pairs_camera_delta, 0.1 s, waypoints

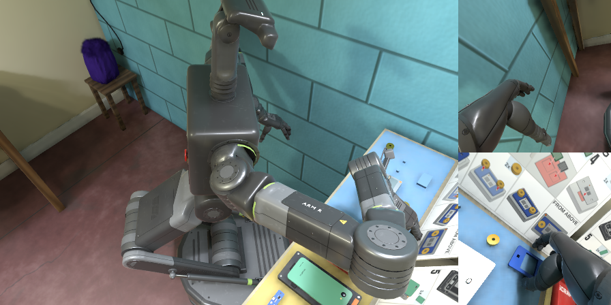R 441 205 915, 10 67 74, 77 42 -48, 71, tips 15 5 124, 23 90 125, 6 91 125, -10 40 66, -21 39 59. L 196 -61 1465, 9 66 75, -99 12 1, 96, tips 15 12 123, 21 -106 124, 4 -106 125, -13 -107 122, -28 -104 102. Base. Camera 1688, -9 -65 -75

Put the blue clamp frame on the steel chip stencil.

R: position x=+1 y=+4 z=+4 rotation rx=+0.0 ry=-0.3 rz=-0.4 grip=-1 thumb thumb_x=+0 thumb_y=+1 thumb_z=+0 index index_x=+0 index_y=+1 index_z=+0 middle middle_x=+0 middle_y=-2 middle_z=+0 ring ring_x=+0 ring_y=+1 ring_z=+0 little little_x=+0 little_y=+0 little_z=+0 | L: position x=+0 y=+0 z=+0 rotation rx=+0.1 ry=+0.0 rz=+0.0 | base forward=+1 left=+0 turn_left=+0.0
